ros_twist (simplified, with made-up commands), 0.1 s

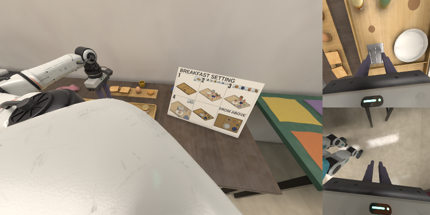R 289 -391 1009, 0 0 -100, 44 -90 0, 18. L 136 631 937, 0 -1 -100, -68 -74 1, 43. Base. Head 54 46. Camera 117 66 1368, 41 57 -72, 81 -58 0

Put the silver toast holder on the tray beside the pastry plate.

right_twist: {linear: {x: 0.000, y: 0.000, z: 0.000}, angular: {x: 0.00, y: 0.00, z: 0.00}}
right_gripper: {position: 0.018}
left_twist: {linear: {x: -0.023, y: 0.043, z: -0.123}, angular: {x: 0.00, y: 0.00, z: 0.00}}
left_gripper: {position: 0.038}
cmd_vel: {linear: {x: 0.000, y: 0.000}, angular: {z: 0.00}}
head: {pan: 0.00, tilt: 0.00}
